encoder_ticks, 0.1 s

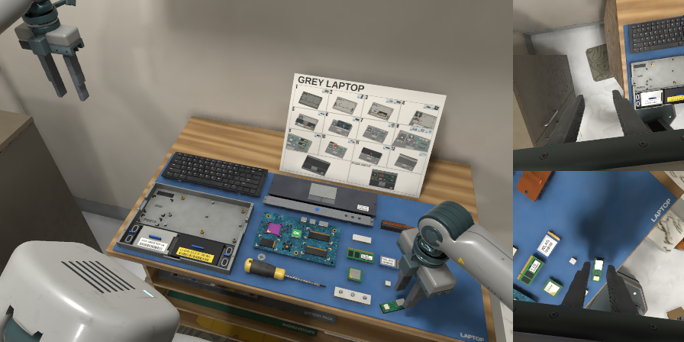R joints 110 91 -107 131 -88 93 113, 376 -475 880, 0 0 -100, -95 -31 0, 30. L joints 122 34 -105 60 111 -106 15, 698 338 1154, 0 0 -100, -19 -98 1, 52. Torso joints 607. Base. Camera -56 -180 1696, 69 6 -72, 8 -100 0
3301,3083,836,3544,1048,3104,3331,30,3433,2432,854,2729,3316,845,2217,52,607,0,0,2048

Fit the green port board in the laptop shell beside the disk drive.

3291,3084,827,3543,1036,3089,3336,30,3433,2432,854,2729,3316,845,2217,52,607,0,0,2048
